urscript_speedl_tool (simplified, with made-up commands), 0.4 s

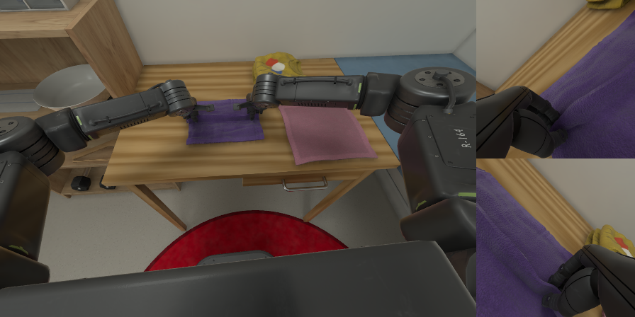R 46 469 483, 0 100 2, -15 -2 99, 0, tips 12 28 105, 18 42 105, 2 41 105, -11 38 103, -24 40 92. L -150 470 464, 0 100 3, 13 3 -99, 2, tips 15 -36 102, 18 -50 105, 4 -49 105, -10 -43 102, -23 -45 92. Base. Head -6 57. Camera 1264, 0 84 54, 100 0 0

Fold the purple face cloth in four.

right: speedl(in_tool([0.001, 0.004, -0.026, 0.00, 0.00, 0.02]), a=5)
right: rq_move(255)
right: set_thumb([0.000, 0.000, 0.000])
right: set_index([0.000, 0.000, 0.000])
right: set_middle([0.000, 0.000, 0.000])
right: set_ring([0.000, 0.000, 0.000])
right: set_little([0.000, 0.000, 0.000])
left: speedl(in_tool([0.000, -0.001, -0.026, 0.00, 0.00, 0.00]), a=5)
left: rq_move(255)
left: set_thumb([0.000, 0.000, 0.000])
left: set_index([0.000, 0.000, 0.000])
left: set_middle([0.000, 0.000, 0.000])
left: set_ring([0.000, 0.000, 0.000])
left: set_little([0.000, 0.000, 0.000])
set_base([0.000, 0.000, 0.000])
set_head([0.00, 0.00])
